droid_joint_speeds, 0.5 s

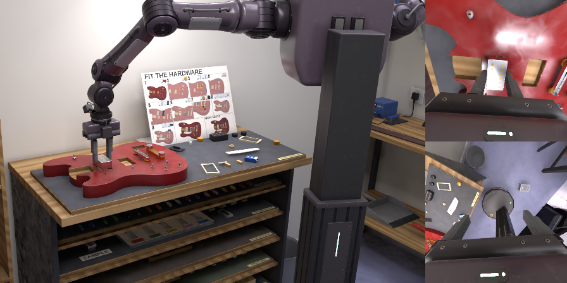R joints 157 53 -121 141 -77 43 -157, 305 -190 439, 0 1 -100, -51 -86 0, 110. L joints 70 100 -118 72 -44 17 -87, 182 691 89, 0 0 -100, 42 -91 0, 37. Torso joints 917. Base. Camera -1466 696 714, 92 -21 -32, -20 -98 5

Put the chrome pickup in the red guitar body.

[0.00, 0.00, 0.00, 0.00, 0.00, 0.00, 0.00, 0.00, -0.02, -0.05, -0.07, -0.02, 0.11, 0.01, 0.06, 1.00, 0.000, 0.000, 0.000, 0.000]
